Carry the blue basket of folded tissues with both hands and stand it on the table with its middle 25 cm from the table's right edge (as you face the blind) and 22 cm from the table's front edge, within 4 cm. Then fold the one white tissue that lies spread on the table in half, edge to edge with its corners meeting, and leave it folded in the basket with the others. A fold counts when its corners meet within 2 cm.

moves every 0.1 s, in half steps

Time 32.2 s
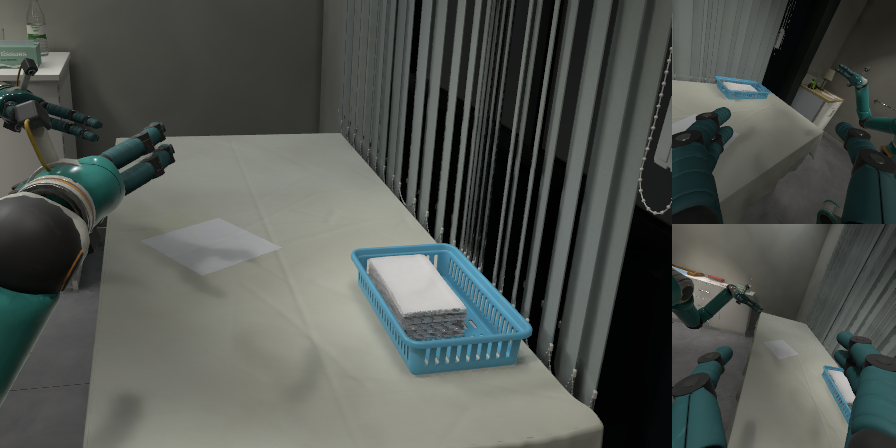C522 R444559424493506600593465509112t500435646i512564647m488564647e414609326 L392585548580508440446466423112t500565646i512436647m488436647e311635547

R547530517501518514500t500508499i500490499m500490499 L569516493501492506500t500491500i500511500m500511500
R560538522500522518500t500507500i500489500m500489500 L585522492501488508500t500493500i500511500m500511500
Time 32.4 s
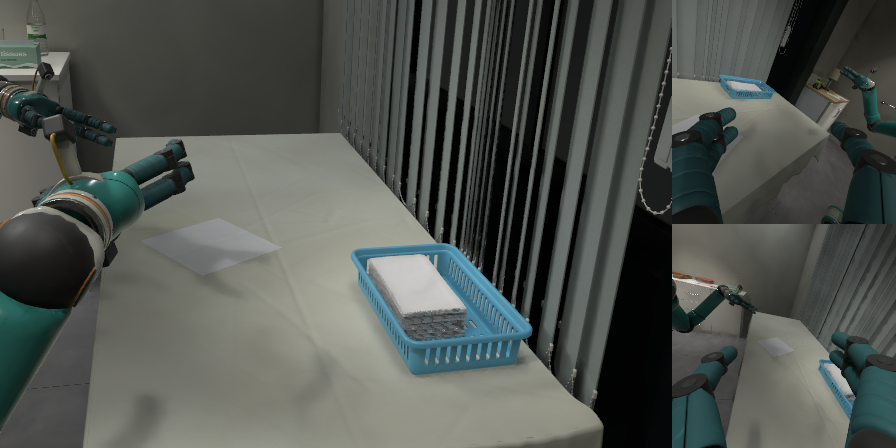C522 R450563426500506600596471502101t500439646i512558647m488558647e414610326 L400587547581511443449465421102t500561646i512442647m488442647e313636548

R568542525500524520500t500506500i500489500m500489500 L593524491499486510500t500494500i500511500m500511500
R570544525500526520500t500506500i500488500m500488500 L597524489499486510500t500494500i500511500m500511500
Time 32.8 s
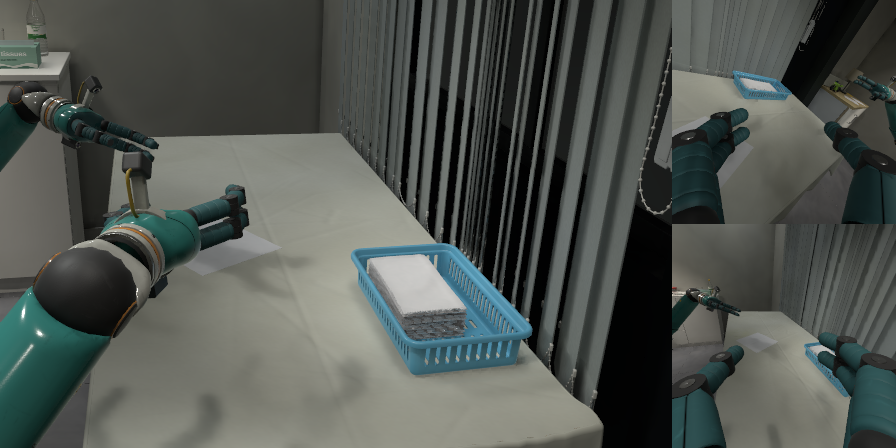C522 R466573432518507598598486483080t500447646i512545647m488545647e414609326 L422592545586517451460461417081t500553646i512455647m488455647e322635551

R570544525500528520500t500508500i500488500m500488500 L597524489501484508500t500492500i500511500m500511500
R572544525500528520500t500509500i500488500m500488500 L597524489501484508500t500491500i500512500m500512500e559496512
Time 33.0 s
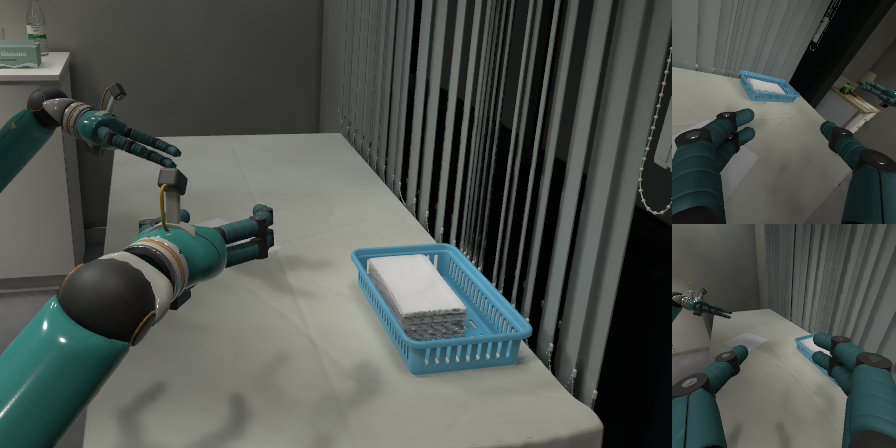C522 R474578434527508596596494473069t500452646i512538647m488538647e416608327 L433595544588519456466461415070t500549646i512461647m488461647e327634553

R572542525500528522500t500509500i500488500m500488500 L597524491499486510500t500491500i500512500m500512500e565496510
R572542525500528522500t500509500i500495500m500495500 L597524491499486510500t500491500i500505500m500505500e567492509
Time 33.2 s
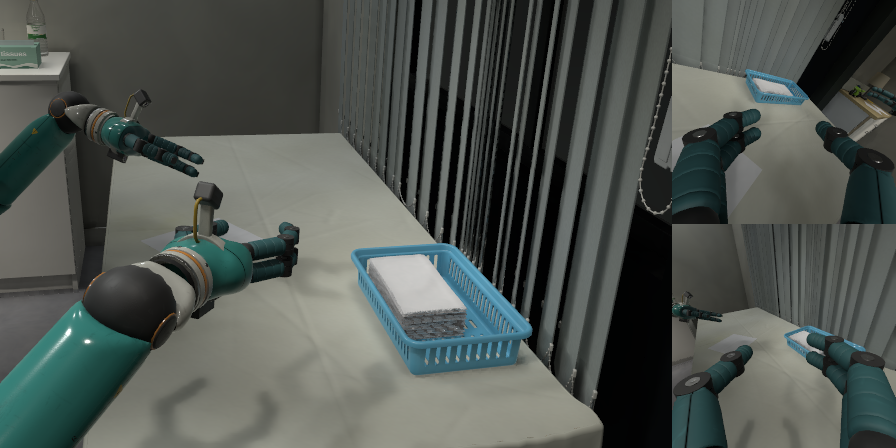C522 R483582437536511593593502463057t500457646i512531647m488531647e418606328 L443597543589523460471459413058t500543646i512468647m488468647e335634554

R570542525500526520500t500510500i500495500m500495500 L597524489501484510500t500491500i500506500m500506500e570492505
R570544525500526520500t500512500 L597524489501484510500t500489500e574492499
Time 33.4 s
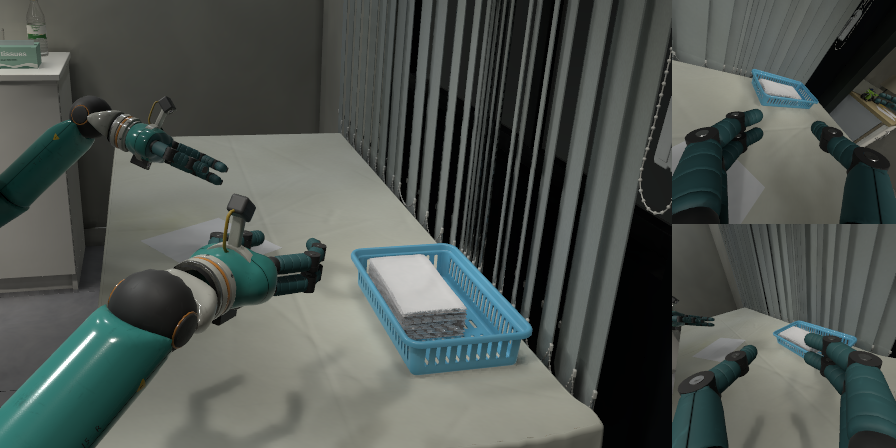C522 R491587440544514589589509455050t500463646i512530647m488530647e422606331 L454600542590526465478458412051t500538646i512470647m488470647e343633555

R572544525500528520500t500503499i500496499m500496499 L599524490501486510500t500499499i500502499m500502499e577492493
R572542527500528520500t500511497i500489497m500489497 L599524492499486510500t500492498i500508498m500508498e580490488
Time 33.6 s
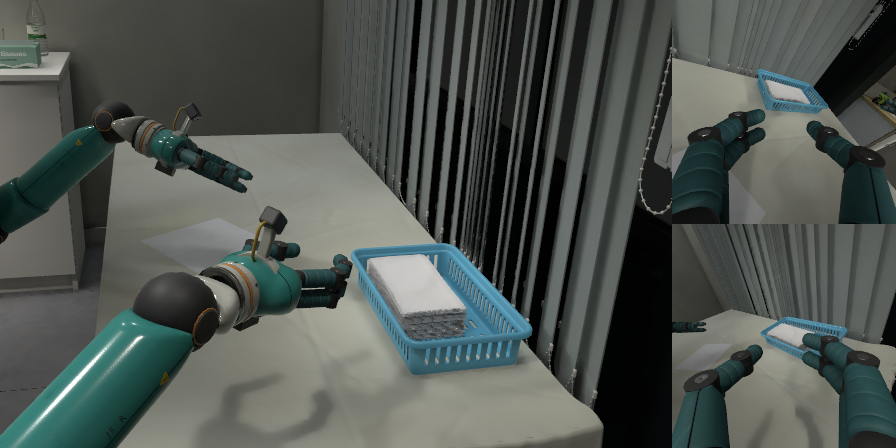C522 R499592443551517584583516446043t500467645i512527646m488527646e425607336 L465603541591529469483458411046t500535646i512472647m488472647e351632554

R572542527500528522500t500503499i500498499m500498499 L597526491499486510500t500495500i500501500m500501500e580490482
R572542527500528522500t500511498i500494499m500494499 L597526489501486508500t500491499i500505499m500505499e581490478
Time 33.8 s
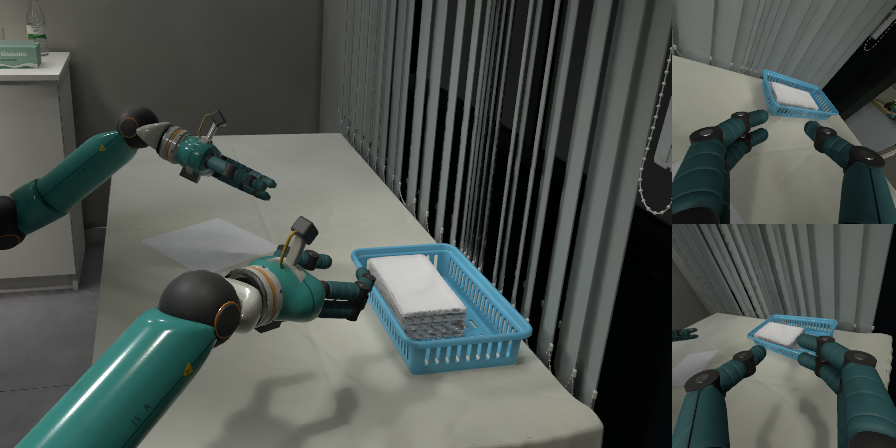C522 R507597446558522579575523438034t500472644i512523645m488523645e428610343 L476606540591532474489457410039t500530645i512474646m488474646e360630553

R572542527500528520500t500500501i500505501m500505501 L598526487501486508500t500484496i500511498m500511498e583488472
R572542527500528520500i500504501m500504501 L597524489499486510500t500499500i500498500m500498500e584482468
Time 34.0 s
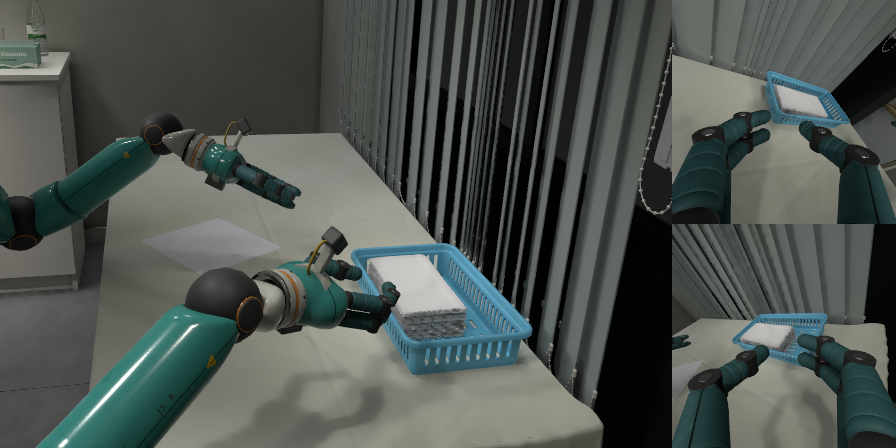C522 R515602448564526573567528431033t500474644i512524646m488524646e431613351 L487608539591535478495457410025t500522643i512480645m488480645e369629550

R572542527500528520500 L597524489499486510500i500495501m500495501e582478464
R572542527500528520500t500498501 L599526490501484510500e582474460
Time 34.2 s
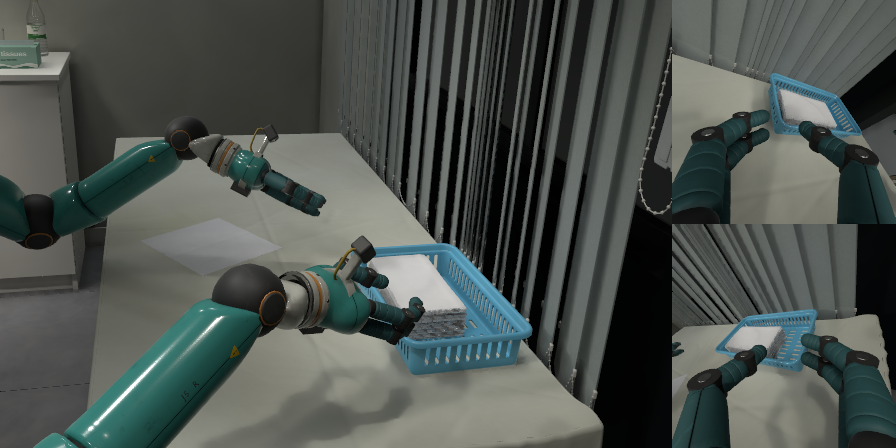C522 R523607451568531566557533425037t500472645i512527646m488527646e433614360 L498611538591539483501457410034t500526645i512475646m488475646e378627546

R573542529500528522500 L600526488501484510500e581468456
R570538527500526520500 L594524487501486510500e577464455
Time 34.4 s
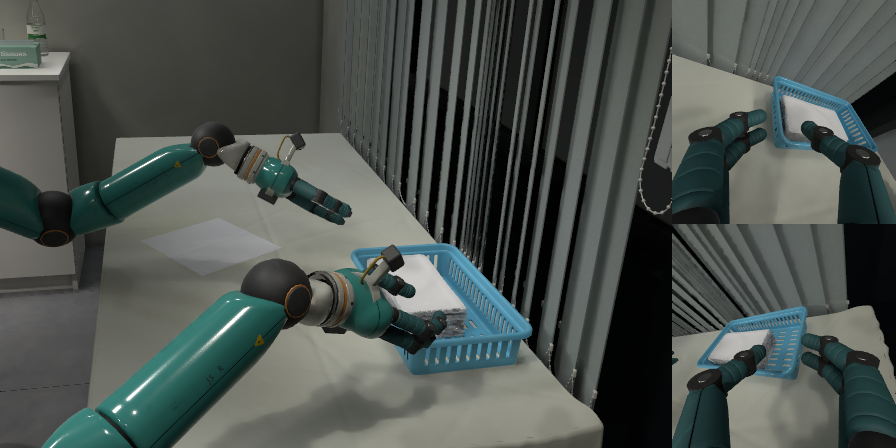C522 R531611454572537559546538420039t500471645i512527646m488527646e436613369 L509614537590542488508457410038t500528645i512473646m488473646e387623541

R564534524500524518500 L587522490499488508500e573460455
R550530519500520516500 L571518491499490506500
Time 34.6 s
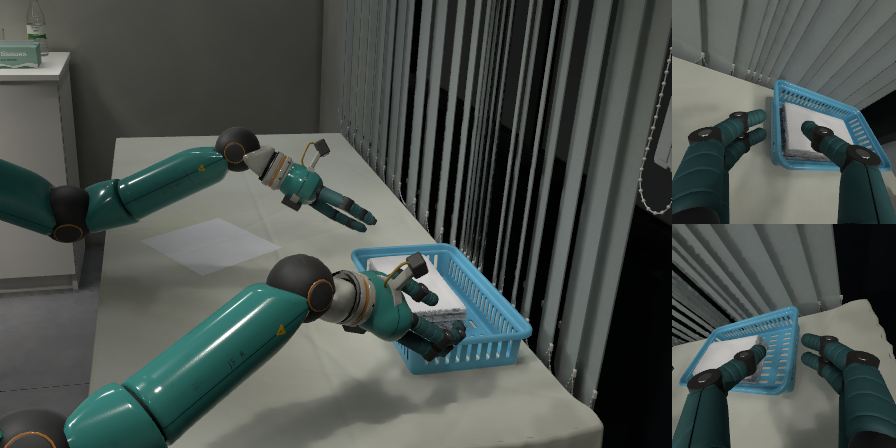C522 R538615457574541553537541417039t500471646i512527646m488527646e438611378 L518616536589544491512457410038t500528645i512473646m488473646e395619537

R533520513499514510500 L549512493500492504500
R518512506499508506500 L526508497500496504500
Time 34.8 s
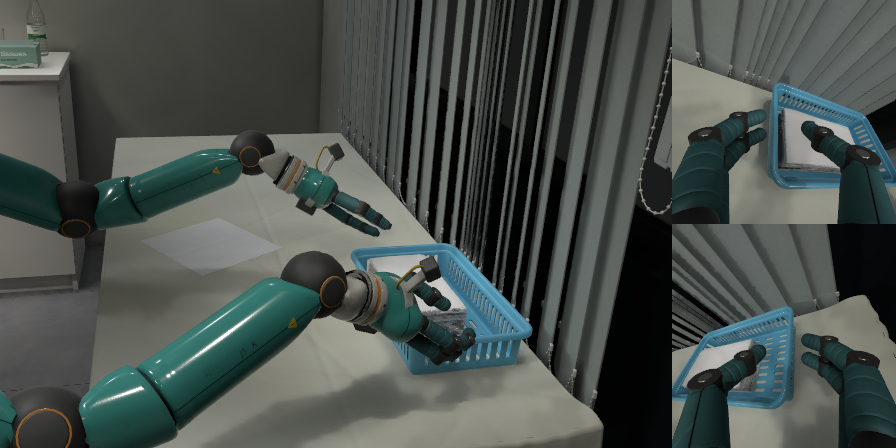C522 R541617457574544551533542415039t500471646i512527646m488527646e440609383 L522617535589545493515457411038t500528645i512473646m488473646e400615533

hold
hold
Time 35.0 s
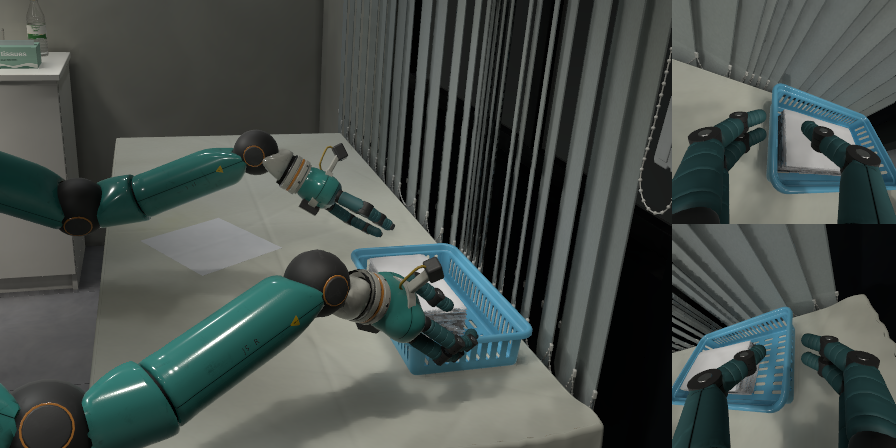C522 R542617458575544550531542415039t500471646i512527646m488527646e440609384 L523617535588546493516458411038t500528645i512473646m488473646e401614533

R500500500 L500502500
hold
R502504502 L502504500
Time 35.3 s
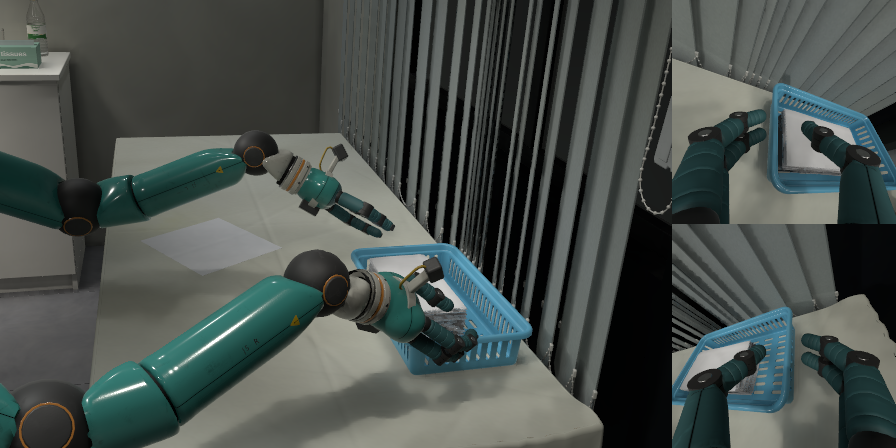C522 R542617458575544550531542415039t500471646i512527646m488527646e440609385 L523617535588546494516458411038t500528645i512473646m488473646e401614533

R505510507 L506510501
R511518511 L512522503
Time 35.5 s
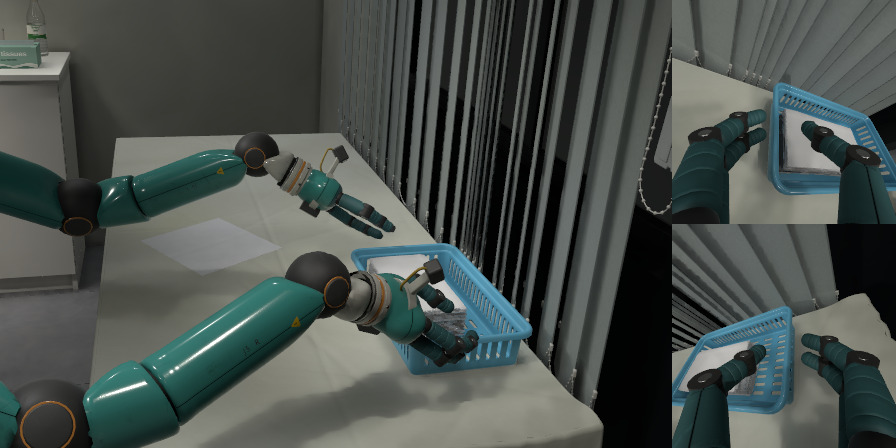C522 R542619458575545550531542415039t500471646i512527646m488527646e440608386 L524618535588546494516458411038t500528645i512473646m488473646e401614532

R517526516 L516530504
R513532513 L512534501
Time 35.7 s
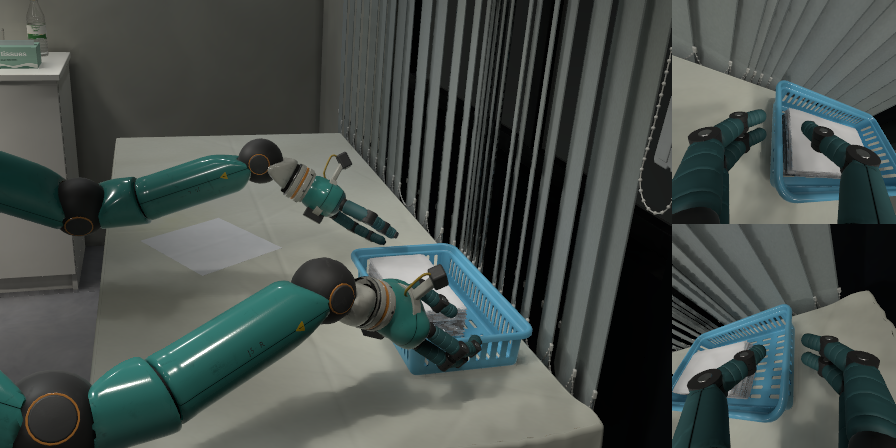C522 R544621460575545550531542415039t500471646i512527646m488527646e440608388 L525622536588546494516458411038t500528645i512473646m488473646e402613532

R507532509 L508534501
R504528504 L502528500
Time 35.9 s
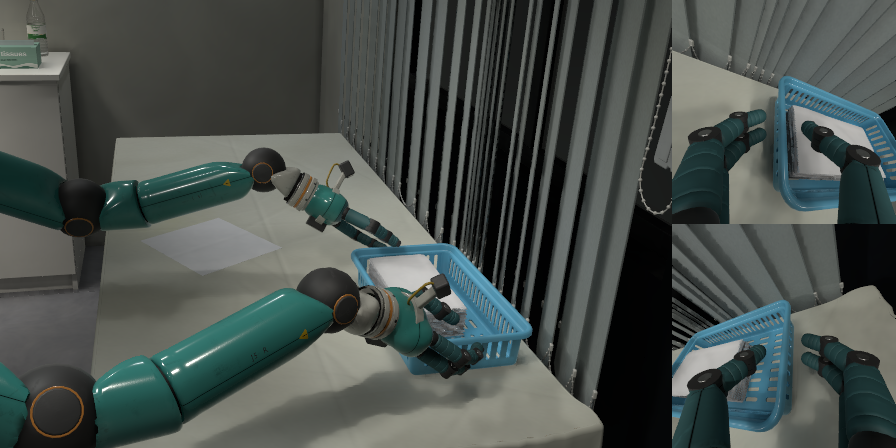C522 R545625461575544550531542415039t500471646i512527646m488527646e440608390 L526625536588546493516457411038t500528645i512473646m488473646e402614531

R502520504t500501500 L500520500
R500512502t500505500i500496500m500496500 L500512498t500496500i500505500m500505500
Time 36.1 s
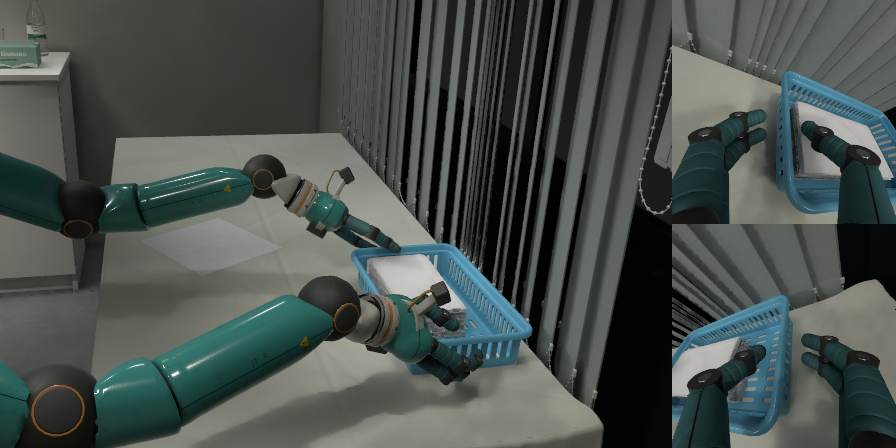C522 R545627461575544550531542415039t500471646i512527646m488527646e439608391 L526628536588546493516457411038t500528645i512473646m488473646e402614531

R498504502 L502504496
R498500504t500505500i500496500m500496500 L502500496t500496500
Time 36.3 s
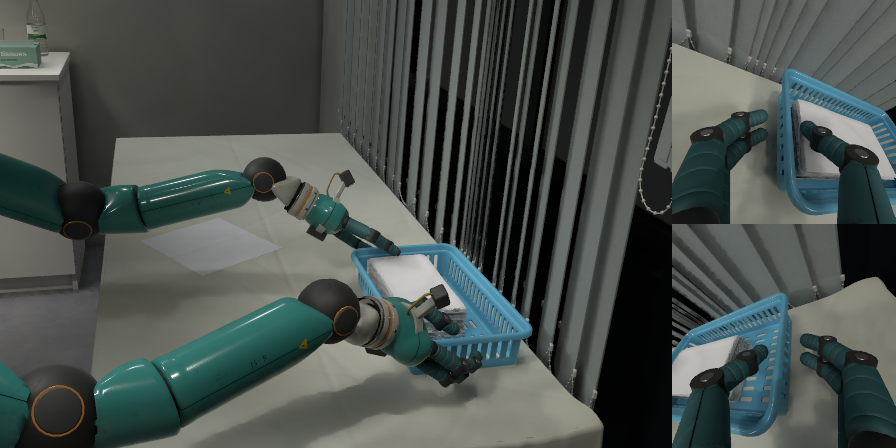C522 R545628462575544550531542415033t500475646i512525646m488525646e439609391 L527628535588546493516457411033t500525645i512476646m488476646e402614530

R500500504t500505500i500496500m500496500 L500500496t500496500i500505500m500505500
R500500504t500505500i500496500m500496500 L500500496t500496500i500504500m500504500
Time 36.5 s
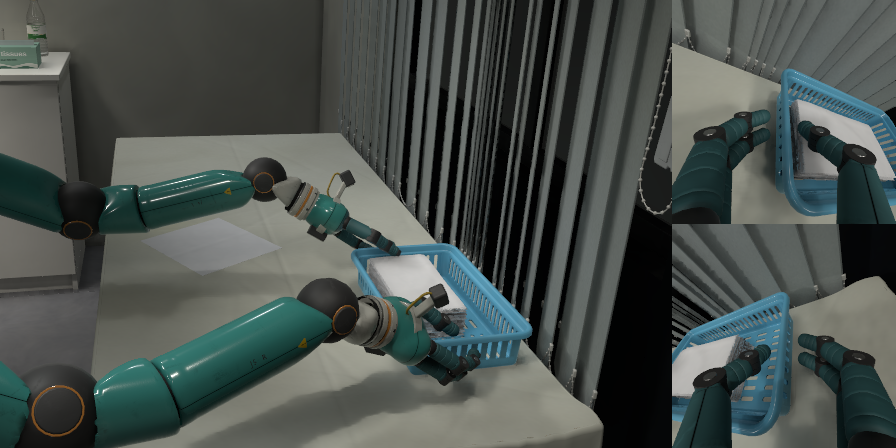C522 R545628462575544549531542415028t500477645i512523646m488523646e439609392 L527628535588546494516457411029t500523645i512478646m488478646e402614530

R499500506t500505500i500496500m500496500 L500500496t500496500i500504500m500504500
R499500506t500505500i500496500m500496500 L501500494t500496500i500505500m500505500
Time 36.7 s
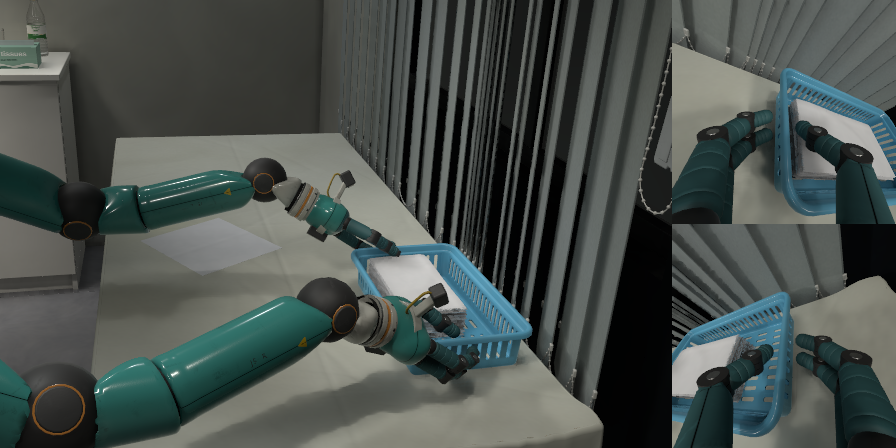C522 R545628463575544549531542415023t500480645i512520646m488520646e439609392 L527628535588546494516457411023t500521645i512480646m488480646e402615530

R498500504t500505500i500496500m500496500 L501500494t500496500
R498502504t500505500i500496500m500496500 L502500496t500496500i500504500m500504500
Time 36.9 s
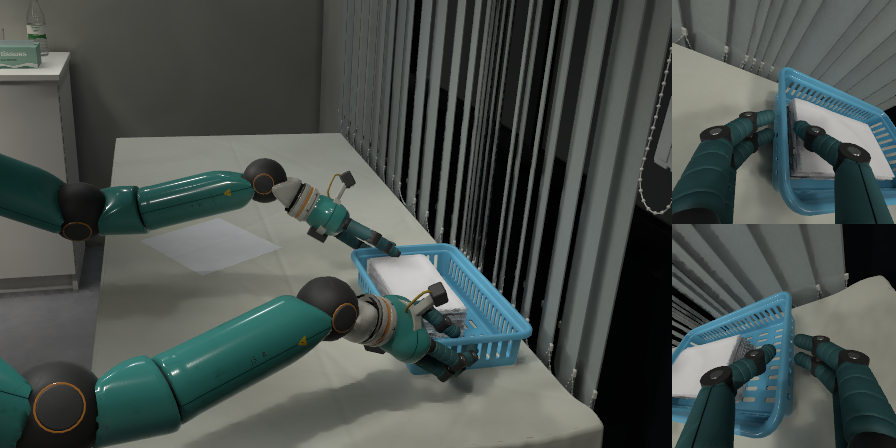C522 R545628463575544549531542415018t500483645i512518646m488518646e439609392 L527628534588546494516458411019t500519645i512483646m488483646e402615530

R500502504t500505500i500496500m500496500 L502500496t500496500i500505500m500505500
R500500504t500505500i500496500m500496500 Lt500496500
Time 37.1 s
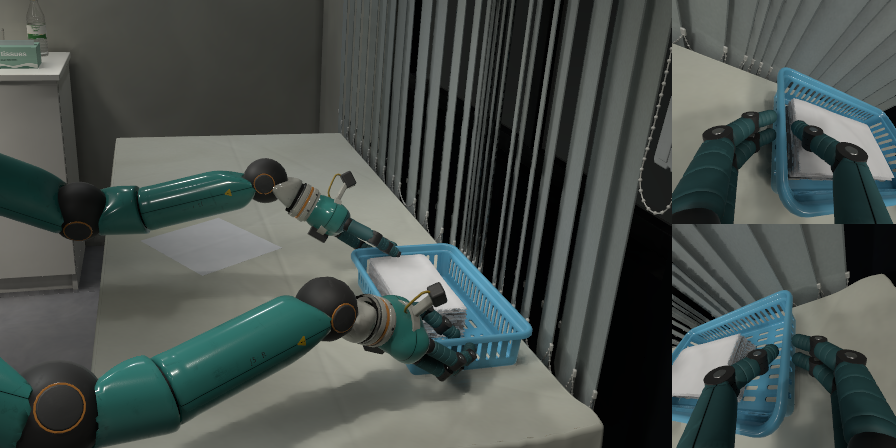C522 R544628463575544550531542415013t500486645i512516646m488516646e439609393 L527628534588546494516457411014t500516645i512485646m488485646e402614529

Rt500505500i500496500m500496500 Lt500496500i500505500m500505500
Rt500505500i500501500m500496500 L500500498t500496500i500499500m500505500
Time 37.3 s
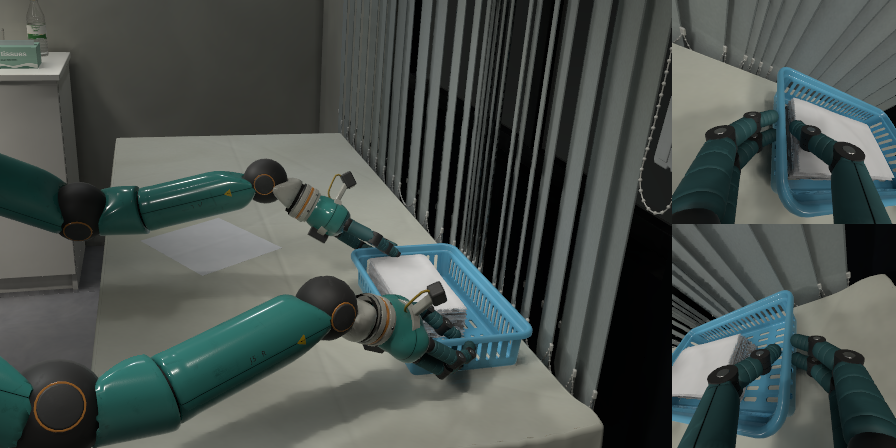C522 R544628464575544549531542415008t500489646i512515647m488514646e439609393 L527628534588546494516458411010t500514645i512486647m488488646e402615529

Rt500503500m500496500 Lt500496500m500505500
Rt500499500m500496501 Lt500496500m500505500
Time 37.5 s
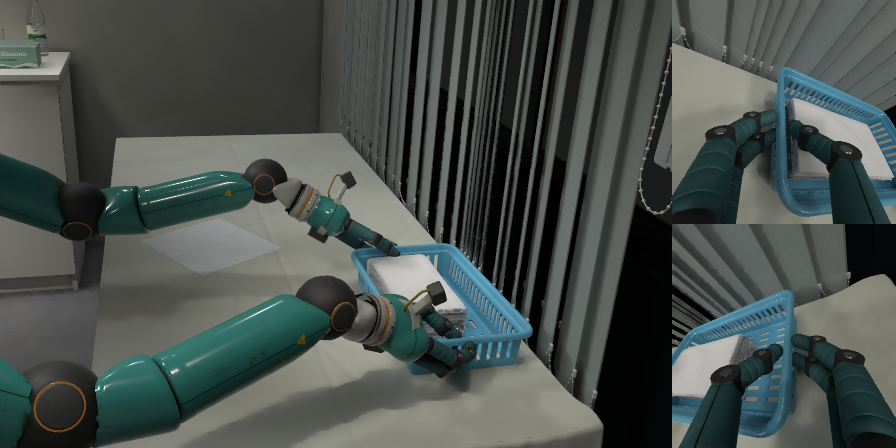C522 R544628464575544550531542415006t500491646i512516647m488512646e439609393 L527628533588546494516457411007t500512645i512485647m488490647e402615529

Rm500496501 Lt500496501m500505500
R500496500t500502499m500500499 L500496500t500500501i500501500m500501500
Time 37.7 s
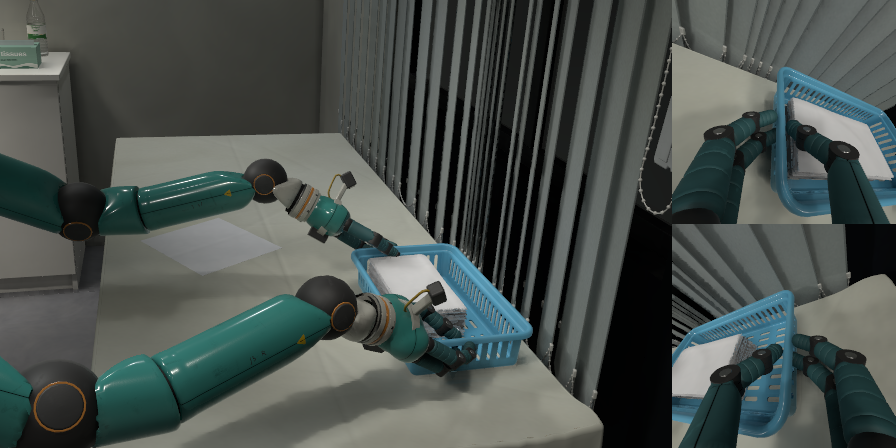C522 R544628464575544549531542415007t500490646i512517647m488510647e439609393 L527628533588546494516458411005t500510646i512485647m488491647e402615529

R500490500t500509496i500495498m500496497 L500490500t500492497i500508498m500508497
R500478500t500512495i500492497m500493496 L500478500t500484491i500515495m500515493
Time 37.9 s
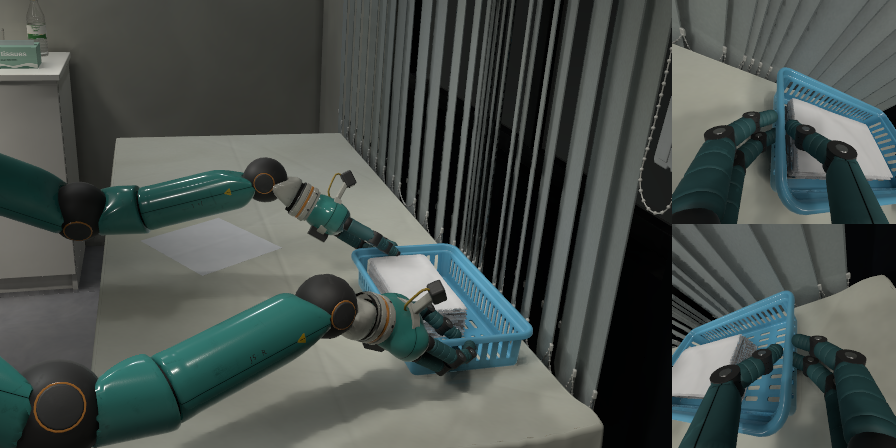C522 R544627464575545549531542415004t500492645i512516646m488510646e439609393 L527628533588547494516458411004t500509646i512486647m488491647e402614529

R500466500 L500466500t500479488i500518493m500519491
R500458500t500510496i500491497m500492497 L500460500t500483491i500514494m500515493e506490499
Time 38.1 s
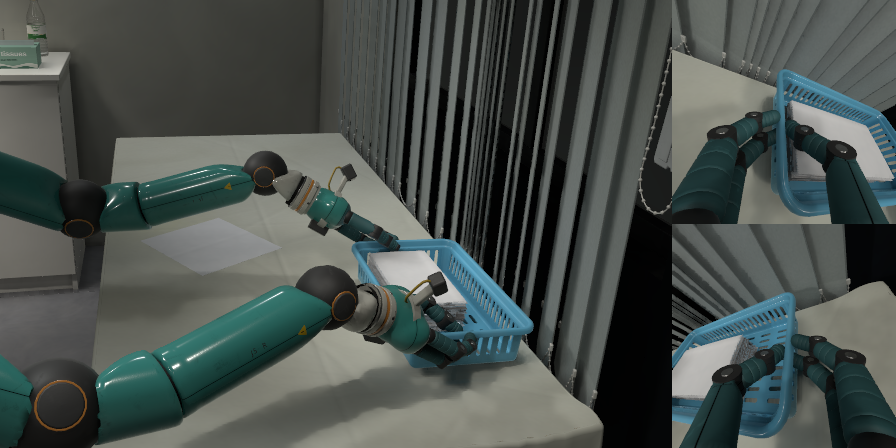C522 R544624464575545549531542415002t500494644i512516646m488510646e440608392 L527624533588546494516457411000t500508645i512488646m488493647e403613530

R500458502t500511494i500490496m500490496 L500458500t500486493i500512495m500513494
R502464500t500512494i500489496 L500464500t500484491i500513494m500514493
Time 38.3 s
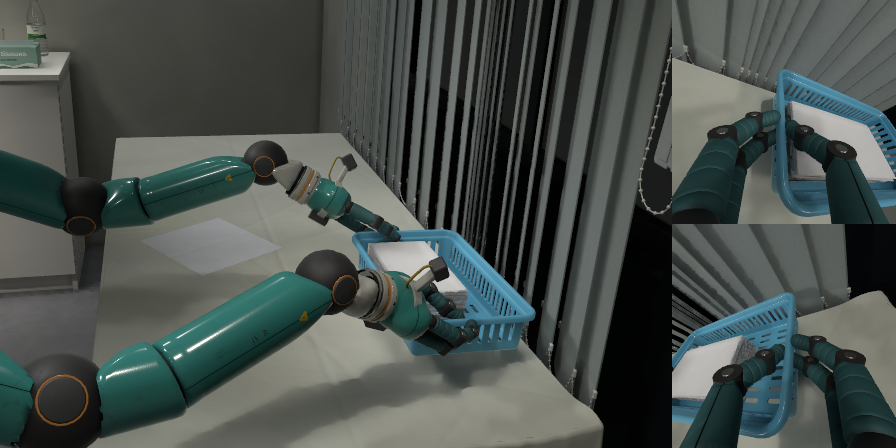C522 R544619464575545549531542415001t500494644i512515646m488510646e440606392 L527620533588546494516458411000t500508645i512488646m488493647e404612530

R500476500 L500474500t500482490i500515494m500516492
R500486500m500490496 L500488500t500481489i500516493m500517492
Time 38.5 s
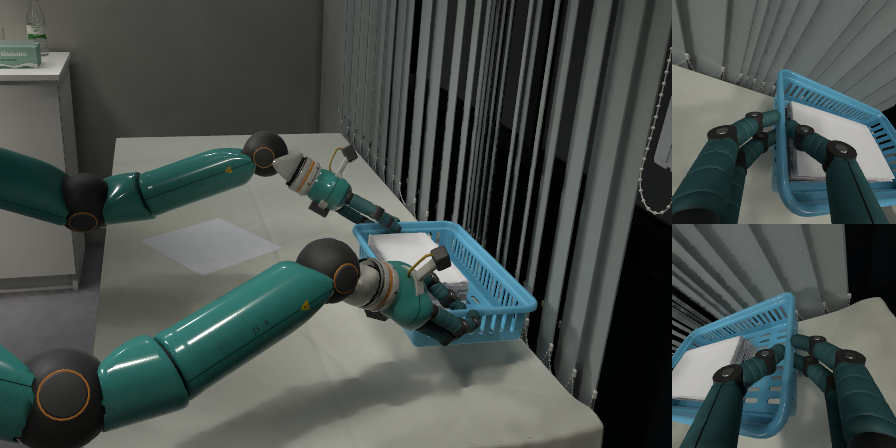C522 R544616464575545549531542415001t500494644i512515646m488509646e441605392 L527617533588546494516458411000t500508645i512488646m488493647e404611530

hold
hold
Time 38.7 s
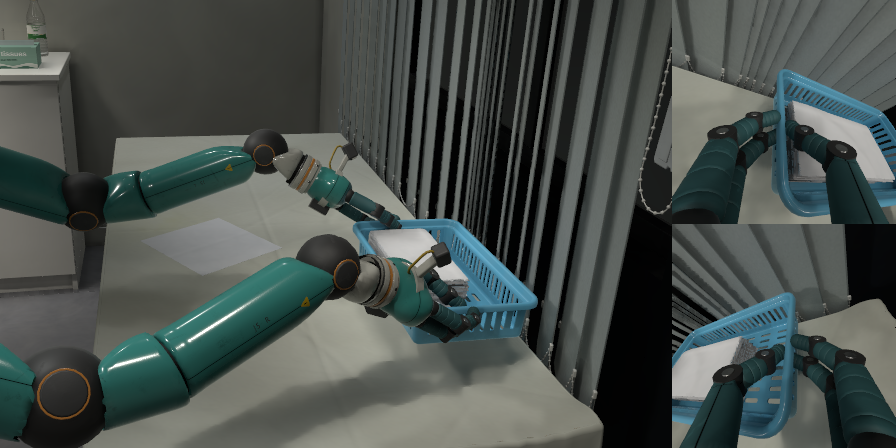C522 R544616464575545549531542415001t500494644i512515646m488509646e441605392 L527616533588546494516458411000t500508645i512488646m488493647e404611530

hold
R498500500
R490500497e499504488 L492498497
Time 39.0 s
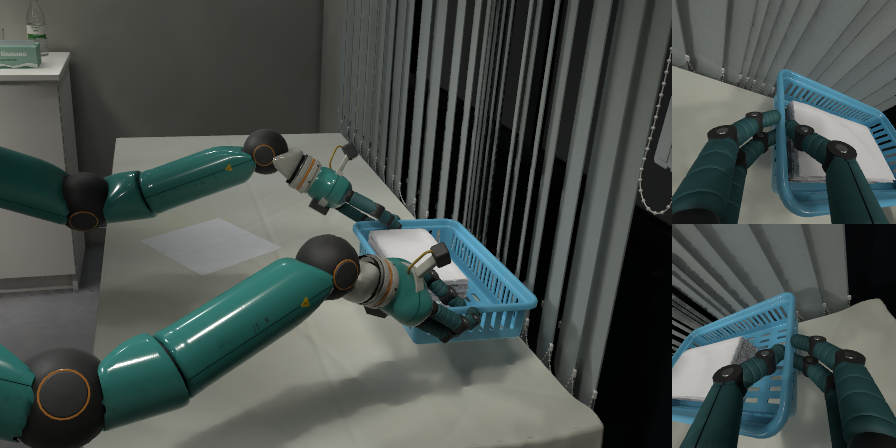C522 R544616464575545549531542415001t500494644i512515646m488509646e441605392 L527616533588546494516458411000t500508645i512488646m488493647e404611530

R481500492e496514478 L481498492
R467500489e491528469 L467500487
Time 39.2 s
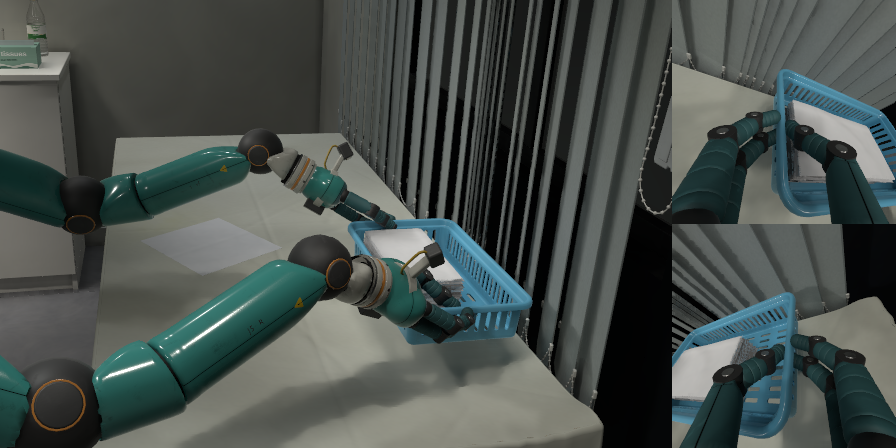C522 R541616462575545549531542415001t500494644i512515646m488509646e441606390 L524616532588546494516458411000t500508645i512488646m488493647e403612531

R453502483e486538460 L455500484
R440500478t500513494i500488496m500489496e481542452 L442498478
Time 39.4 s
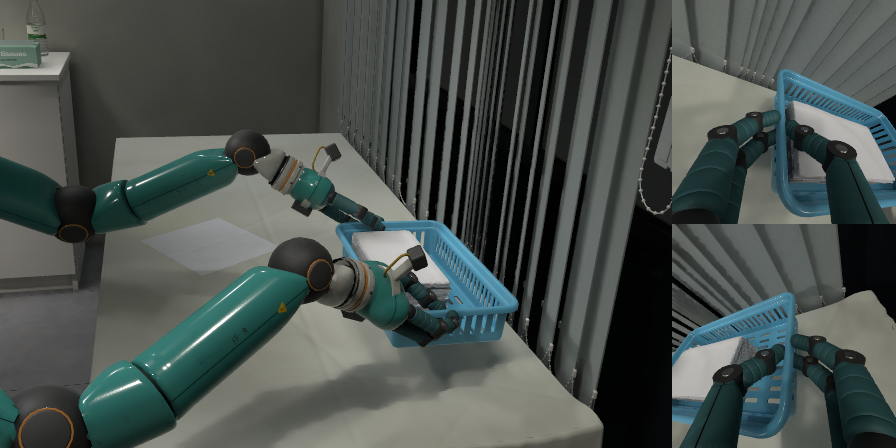C522 R536616460575545549531542415001t500494644i512515646m488509646e439610385 L518616530588546494516458411000t500508645i512488646m488493647e399617532

R430500475t500515492i500487495m500487494e475544449 L432498473
R426500473t500517491i500485495m500486494e473542449 L428500473
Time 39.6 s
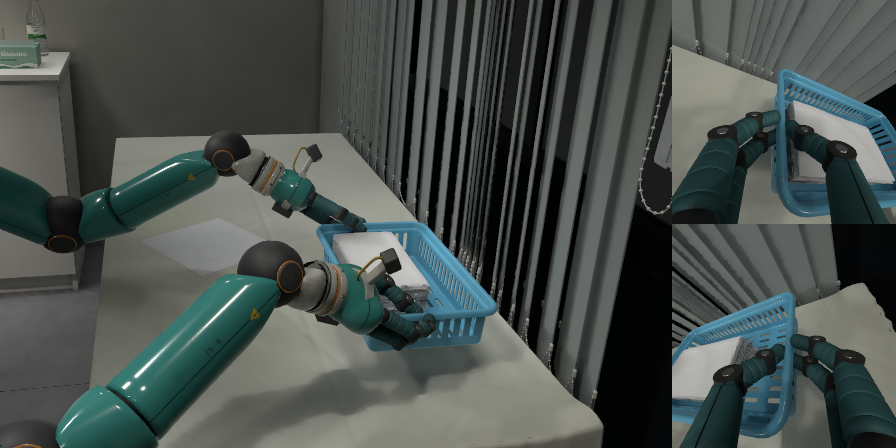C522 R527616457575544549531542415000t500494644i512515646m488509646e436615379 L510616527588546494516458411000t500508645i512488646m488493647e394622534

R426500473500500500500t500517490i500485494m500485493e473538451 L426500473
R426500473t500518490e472534455 L427502471
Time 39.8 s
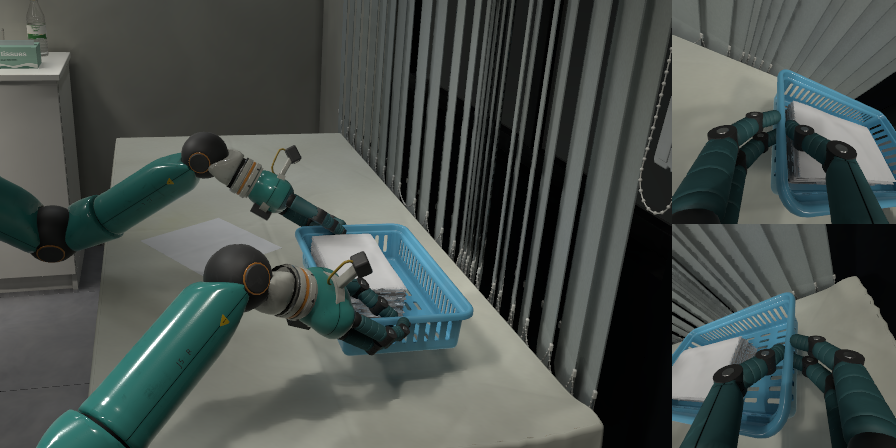C522 R519616454575544549531542415000t500494644i512515646m488509646e433620374 L502616524588546494516458411000t500508645i512489646m488493647e389627535

R426500473i500485494e470530457 L426500473
R426500473502500500500e470528459 L428500471
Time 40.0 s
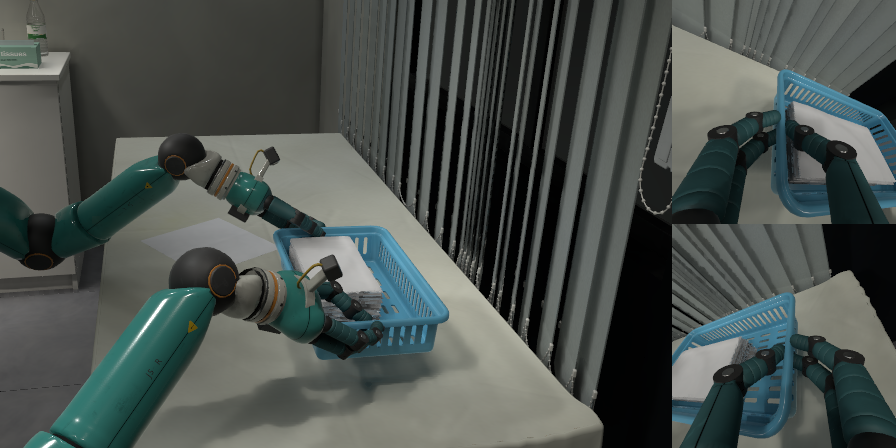C522 R511615451575544549531542415000t500494644i512515646m488509646e430623369 L494616521588546494516458411000t500508645i512489646m488493647e383631535

R426500473e470526461 L428500471
R426500473e469524463 L427500471
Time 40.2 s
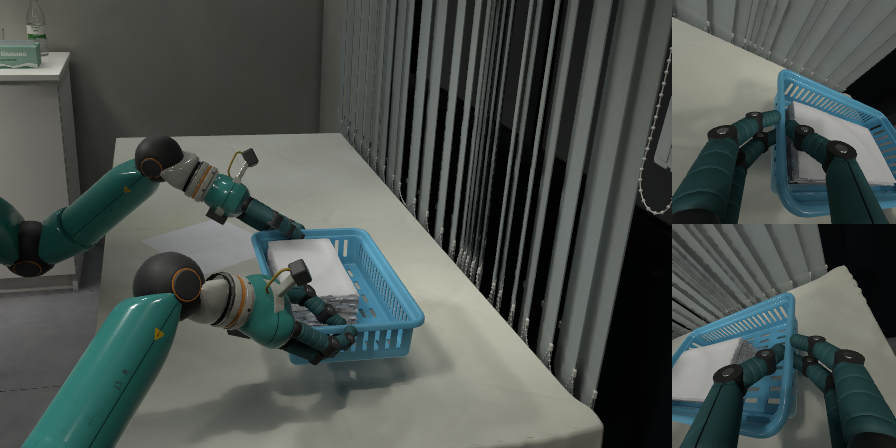C522 R503615448575544549531542415000t500494644i512514646m488509646e426626365 L486616518588546494516458411000t500508645i512489646m488493647e379634536

R426500473e469522465 L428500473
R428502473e469520467 L430502473
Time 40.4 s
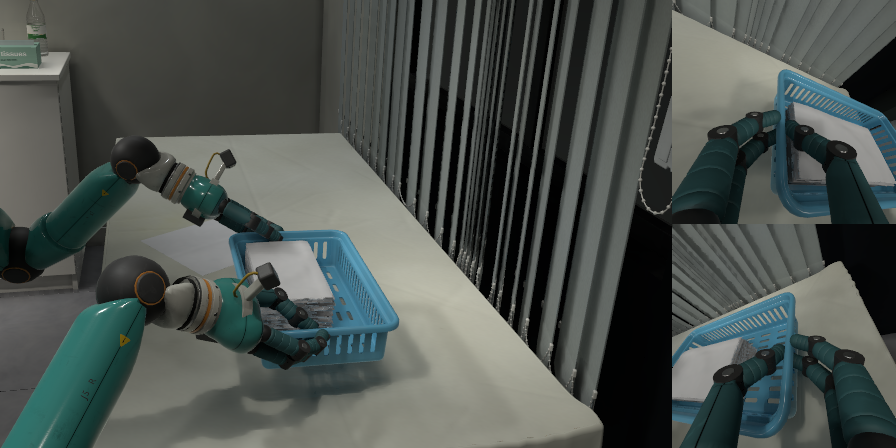C522 R494616445575544549531542415000t500494644i512514646m488509646e423629361 L477616515588546494516458411000t500508645i512489646m488493647e374637536

R432502473e469518471 L434504473
R444506478e470516475 L444508478
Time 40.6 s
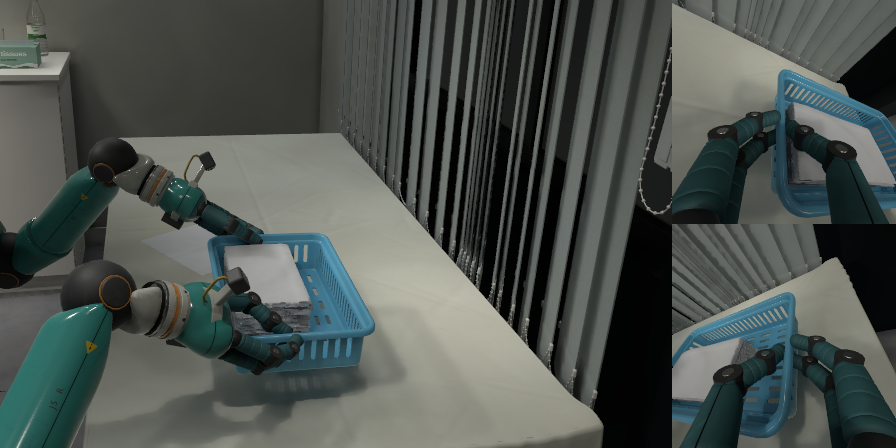C522 R487616442575544549531542415000t500494644i512514646m488509646e419631357 L470616512588546494516458411000t500508645i512489646m488493647e369640535

R457514484e474514479 L457514484
R473522489e475514486 L473522489
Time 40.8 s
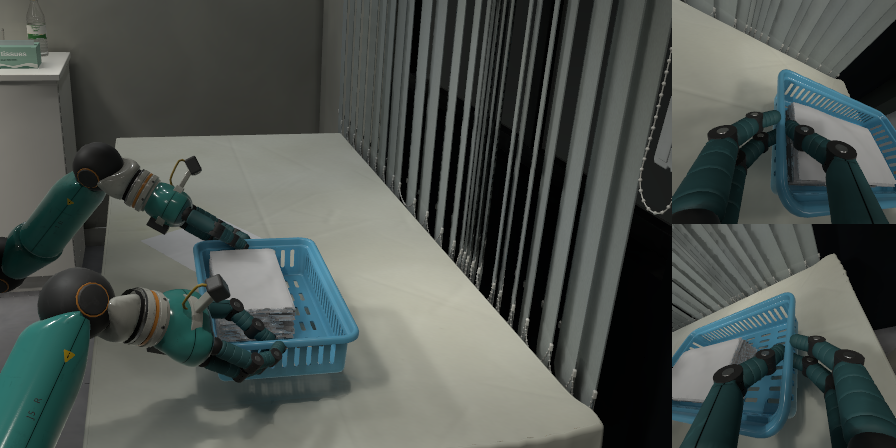C522 R483618441575544549531542415000t500494644i512514646m488509646e416633355 L466618511588546494516458411000t500508645i512489646m488493647e365642535

R484528494e477512490 L484528494
R492530499500500500500 L494530497
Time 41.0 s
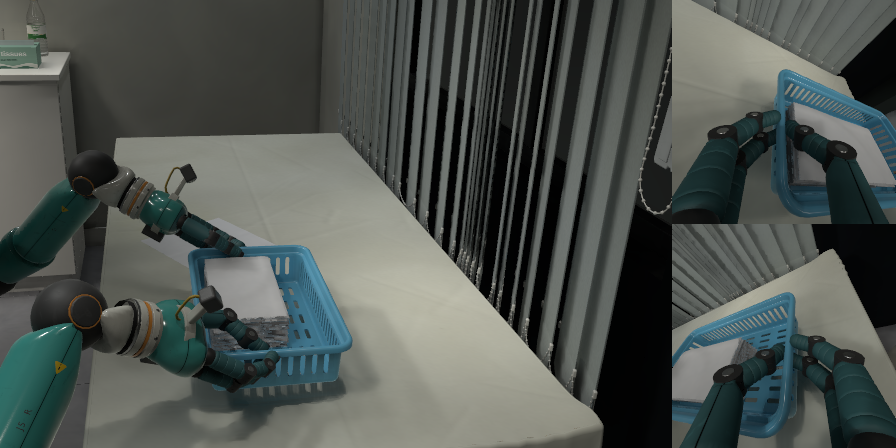C522 R482621440575544549531542415000t500494644i512514646m488509646e413634353 L465621510588547494516458411000t500508645i512489646m488493647e362644534

R498532500e473522505 L498532500
R500528500t500515492i500487495m500488495e473526511 L500528500
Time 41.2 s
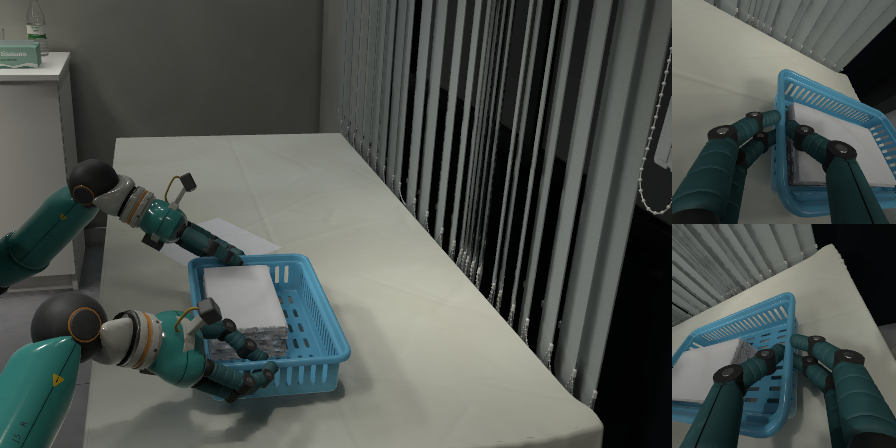C522 R482624440575544549531542415000t500494644i512514646m488509646e410637354 L465624510588547494516458411000t500508645i512489646m488493647e360645534

R500524500e477522512 L500524500
R500516500e483512506 L500516500
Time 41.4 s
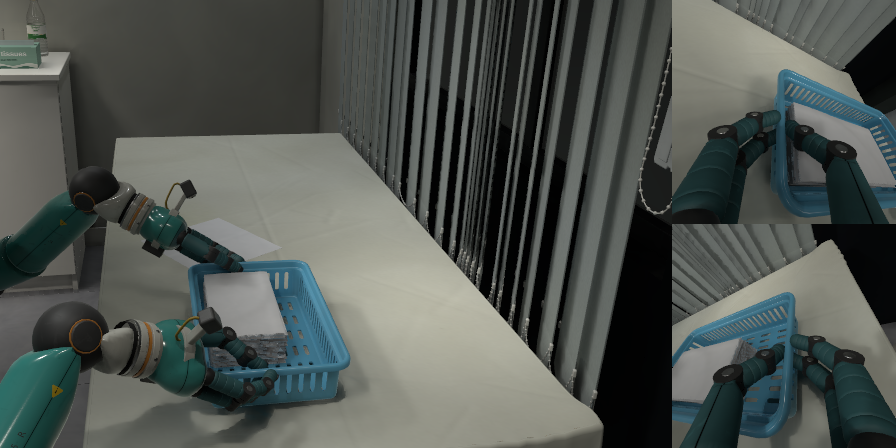C522 R482627440575544549531542415000t500494644i512514646m488509646e408639355 L465627510588547494516458411000t500508645i512489646m488493647e358646533

R500510500t500511494i500490496m500491496e492504501 L500510500t500485492i500511495m500513494
Rt500504498i500497499m500497499 L500506500t500495498i500504499m500504499
